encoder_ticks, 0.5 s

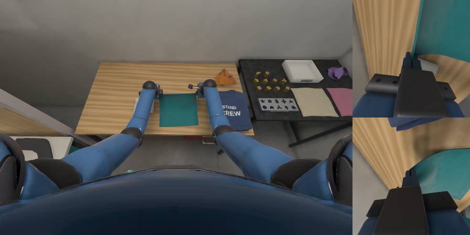R joints -3 28 59 8 -61 89, 696 -153 945, 43 14 -89, -90 -1 -44, 3. L joints -8 27 61 3 -61 -85, 687 125 942, 44 -10 -89, -90 0 -44, 7. Torso joints 836. Base. Head 0 63. Camera 95 0 1741, 45 0 -89, 0 -100 0
2010,2367,2719,2137,1356,3059,3,1962,2352,2740,2081,1357,1085,7,836,0,0,2048,2049,2764

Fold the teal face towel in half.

2006,2233,2891,2131,1396,3058,0,1947,2218,2907,2057,1401,1107,0,836,0,0,2048,2049,2764
